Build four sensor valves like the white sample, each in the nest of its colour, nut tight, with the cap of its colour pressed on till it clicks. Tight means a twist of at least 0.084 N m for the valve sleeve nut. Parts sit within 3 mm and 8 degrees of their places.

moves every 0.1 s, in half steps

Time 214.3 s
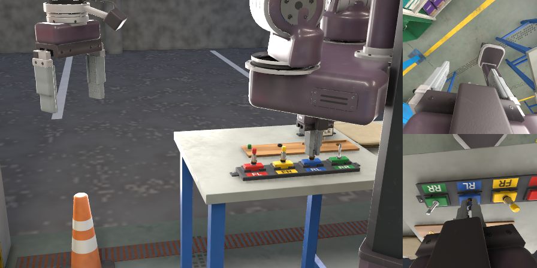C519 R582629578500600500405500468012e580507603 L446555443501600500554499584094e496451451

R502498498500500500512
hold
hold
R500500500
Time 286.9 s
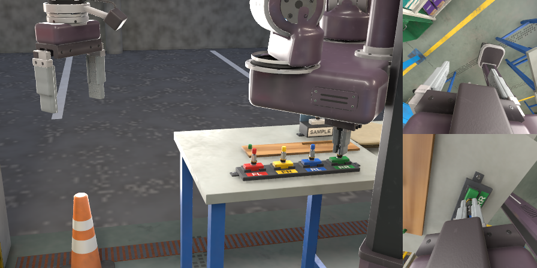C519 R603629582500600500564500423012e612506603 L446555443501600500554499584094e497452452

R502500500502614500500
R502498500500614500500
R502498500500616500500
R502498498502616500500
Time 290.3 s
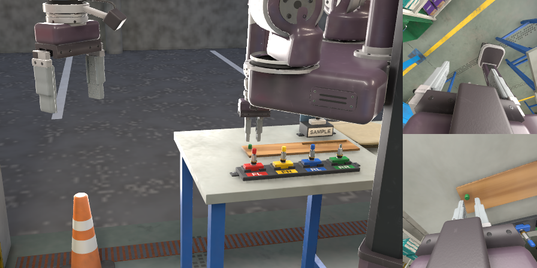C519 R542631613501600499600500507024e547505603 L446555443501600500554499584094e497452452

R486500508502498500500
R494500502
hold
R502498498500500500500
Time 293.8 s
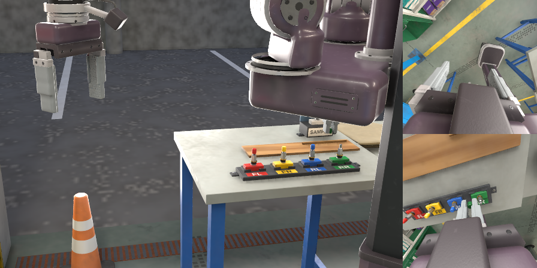C519 R598615586499600500599501513012e603490604 L446555443501600500554499584094e498453452

R543502477
R518514490
R504512498
hold
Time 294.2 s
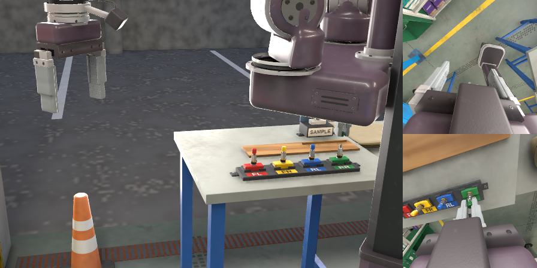C519 R604616583500600500599500513012e611492602 L446555443501600500554499584094e498453452

hold
hold
R502506494
R502512490
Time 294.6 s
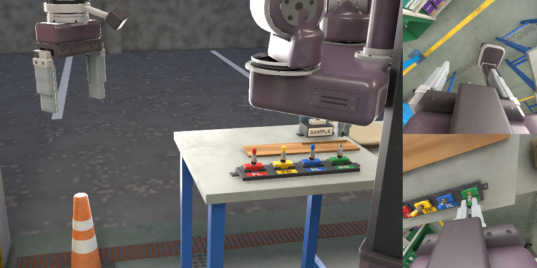C519 R604617583500600500599500513012e611492602 L446555443501600500554499584094e498453452

R502516492
R500516498
R500518500
R500520498
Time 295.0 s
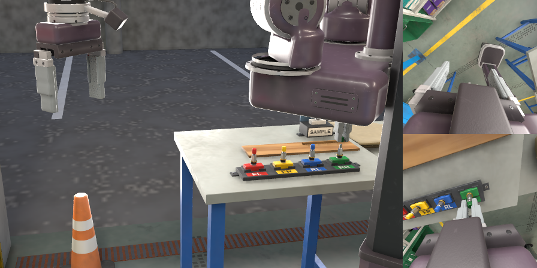C519 R604620582500600500599500513012e612497603 L446555443501600500554500584094e498453452

R500518498
R500514498
R500512500
R500512500
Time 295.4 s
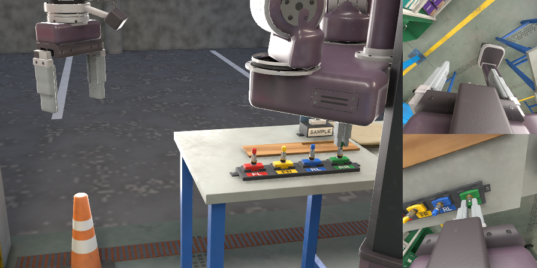C519 R604624582500600500599500513012e612501603 L446555443501600500554499584094e498453452

R500510500
R502510500
hold
hold
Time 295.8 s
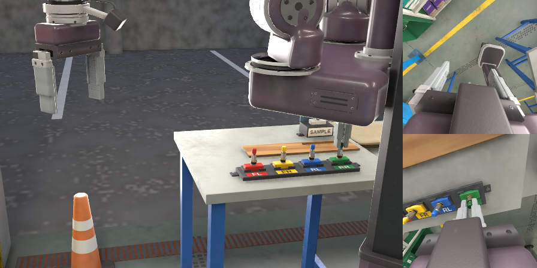C519 R604624582500600500599500513012e612501603 L446556442501600500554499584094e498453452

R502504500
R502498500
R502494500
R500490500
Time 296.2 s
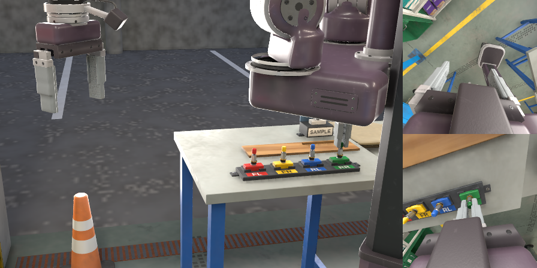C519 R604624582500600500599500513012e612501603 L446555443501600500554500584094e498453452

R500492498
hold
hold
hold
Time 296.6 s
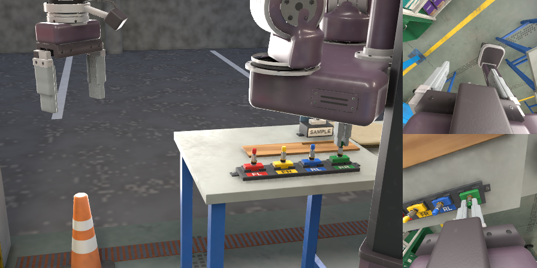C519 R604623582500600500599500513012e612500603 L446555443501600500554500584094e498453452

R500504500
R500508500
hold
hold
hold
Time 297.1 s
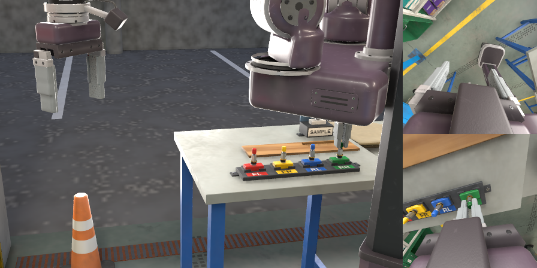C519 R604624582500600500599500513012e612501603 L446555443501600500554500584094e498453452

R502500498500500500512
hold
hold
R500498500
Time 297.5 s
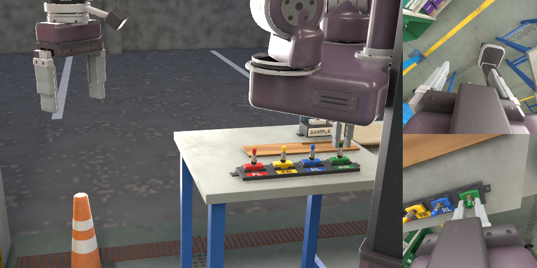C519 R604625582500600500599500513024e612501603 L446555443501600500554500584094e498453452

hold
hold
hold
R500480500
R502458504
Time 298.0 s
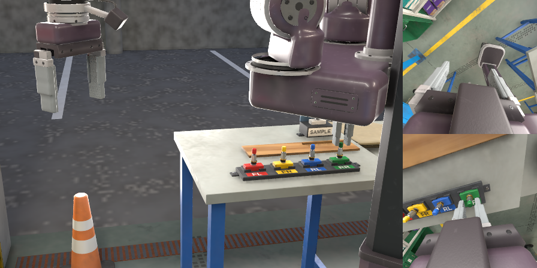C519 R604622583500600500599500513024e612499603 L446555443501600500554500584094e498453452

R510434520500498500500
R517418538
R523422551500498500500
R523442553
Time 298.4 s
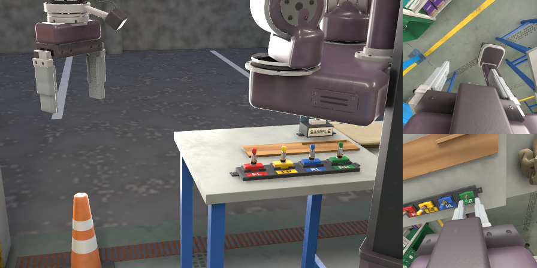C519 R608606591500600500599500514024e610482599 L446555442501600500554500584094e498453452

R519462542
R513476528
R506488512
hold
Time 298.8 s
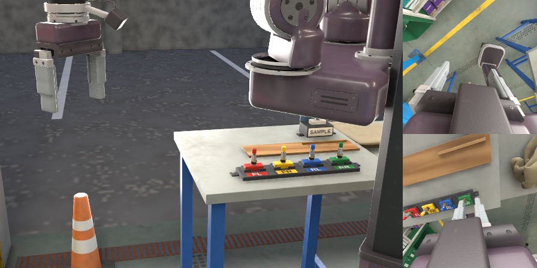C519 R610602596500600500599500514024e610475597 L446555443501600500554500584094e498453452

R500498500
hold
hold
hold
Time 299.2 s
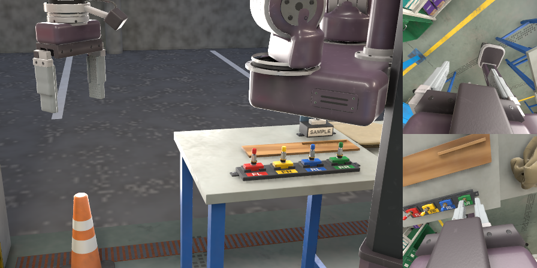C519 R610602596500600500599500514024e610475597 L446555443501600500554500584094e498453452

hold
hold
hold
hold
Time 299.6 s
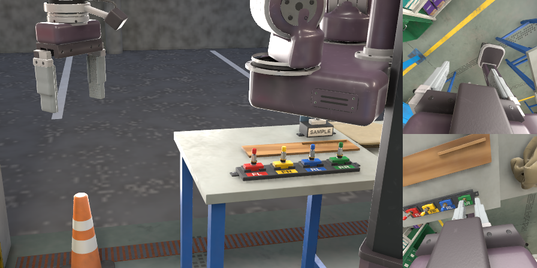C519 R610602596500600500599500514024e610475597 L446555443501600500554500584094e498453452

done
